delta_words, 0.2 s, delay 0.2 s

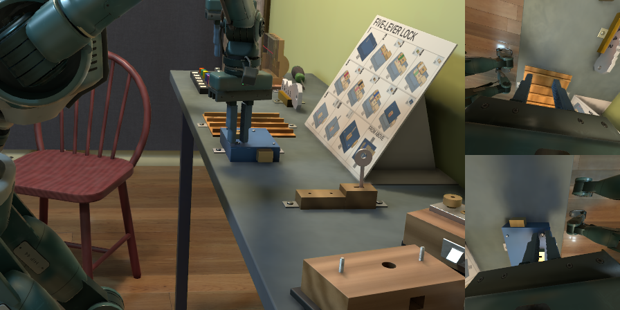R 31 390 1417, 0 100 0, -93 0 -38, 14. L 6 290 1779, 0 100 1, 99 0 16, 41. Base. Camera 438, 2 29 96, 100 -5 0

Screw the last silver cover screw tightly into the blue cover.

R down 1 near 1 ccw 53 L right 0 B500500500
